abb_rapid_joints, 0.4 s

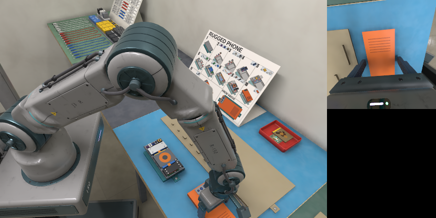R joints 18 49 8 105 -13 27 59, 550 -101 824, 0 0 -100, -87 -50 0, 92. Torso joints 575. Base. Camera 378 -395 1523, 3 74 -68, 100 -5 0
MoveAbsJ [17.5,49.4,7.6,104.8,-12.9,26.7,59.4], vmax, fine, tool0;
g_MoveTo 92.3;
Set_torso [574.6];
Set_base [0.0,0.0,0.0];

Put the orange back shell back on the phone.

MoveAbsJ [17.3,50.7,7.3,104.6,-13.0,25.6,59.5], vmax, fine, tool0;
Set_base [0.1,0.0,0.0];
